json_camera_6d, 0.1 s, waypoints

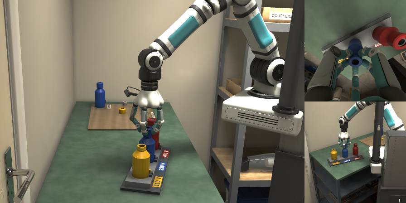R -17 99 1207, -4 96 28, 100 3 3, 33, tips 0 -25 146, 24 -8 146, 15 20 146, -14 20 146, -23 -7 146. Base. Camera 581, 4 -96 -27
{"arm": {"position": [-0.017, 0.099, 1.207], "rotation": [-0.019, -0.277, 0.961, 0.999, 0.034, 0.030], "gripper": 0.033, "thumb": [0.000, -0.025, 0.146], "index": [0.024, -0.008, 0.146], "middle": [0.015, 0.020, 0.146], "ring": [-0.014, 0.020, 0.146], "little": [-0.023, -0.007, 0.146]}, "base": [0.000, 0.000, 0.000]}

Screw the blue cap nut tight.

{"arm": {"position": [-0.017, 0.100, 1.207], "rotation": [0.524, -0.216, 0.824, 0.851, 0.176, -0.495], "gripper": 0.018, "thumb": [0.000, -0.015, 0.141], "index": [0.009, -0.004, 0.138], "middle": [0.005, 0.007, 0.138], "ring": [-0.004, 0.007, 0.138], "little": [-0.010, -0.003, 0.139]}, "base": [0.000, 0.000, 0.000]}
